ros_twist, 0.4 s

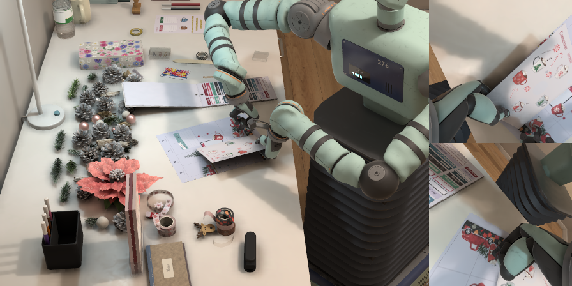R 316 -289 15, 26 -23 -94, -68 65 -35, 0, tips 18 37 68, 15 39 104, 5 37 63. L 338 -197 28, -28 -84 -46, -13 -44 89, 0, tips 13 -34 104, 18 -40 105, 5 -42 104. Camera 1504 784 1300, -55 -54 -64, -70 71 0

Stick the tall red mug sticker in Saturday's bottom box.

right_twist: {linear: {x: -0.001, y: -0.001, z: -0.004}, angular: {x: 0.00, y: 0.00, z: 0.00}}
right_gripper: {position: 0.000}
right_thumb: {thumb_x: 0.000, thumb_y: 0.000, thumb_z: 0.000}
right_index: {index_x: 0.000, index_y: 0.000, index_z: 0.000}
right_middle: {middle_x: 0.000, middle_y: 0.000, middle_z: 0.000}
left_twist: {linear: {x: 0.000, y: 0.000, z: 0.000}, angular: {x: 0.00, y: 0.00, z: 0.00}}
left_gripper: {position: 0.000}
left_thumb: {thumb_x: 0.004, thumb_y: 0.000, thumb_z: 0.000}
left_index: {index_x: 0.000, index_y: 0.000, index_z: 0.000}
left_middle: {middle_x: 0.000, middle_y: 0.000, middle_z: 0.000}
